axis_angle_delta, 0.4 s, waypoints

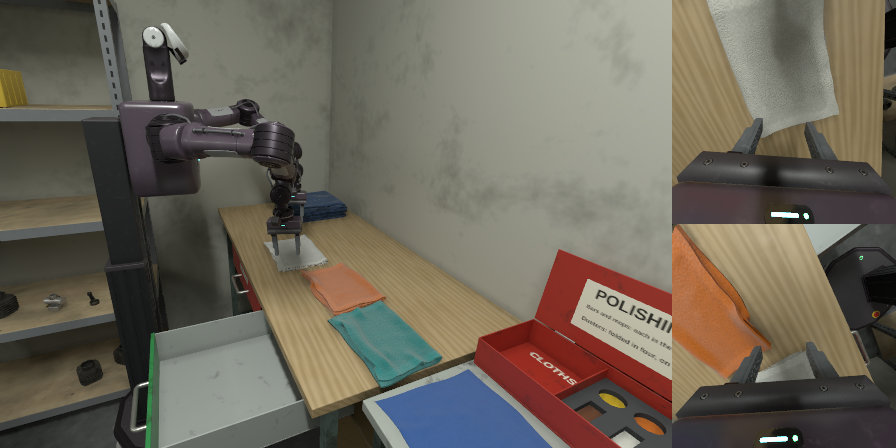R 394 -167 937, 8 0 -100, -91 40 -7, 63. L 491 121 948, 0 1 -100, -95 32 1, 60. Base. Camera 137 -1243 1441, 35 87 -34, 93 -36 3

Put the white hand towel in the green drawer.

right position: 0.0 10.9 -0.3; rotation: 0.04 0.19 -0.98 22.5
left position: 4.9 -2.4 -1.7; rotation: -0.02 0.00 -1.00 27.0; gripper: 6.4
base: 0.0 0.0 0.0
